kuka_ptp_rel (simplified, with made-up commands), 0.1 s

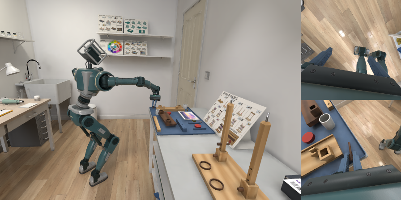R joints 91 38 -121 51 -84 108 160, 463 -449 28, -59 -34 -74, -50 87 0, 13. L joints 98 82 -88 128 97 -97 46, 330 332 135, 0 0 -100, 0 -100 0, 110. Torso joints 318. Base. Camera -666 -1404 514, 72 64 -28, 67 -74 3

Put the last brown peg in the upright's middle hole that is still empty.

R: PTP_REL {A1 1.39, A2 1.16, A3 -0.10, A4 1.92, A5 -0.39, A6 0.65, A7 -0.03}
R: GRIP(0.0)
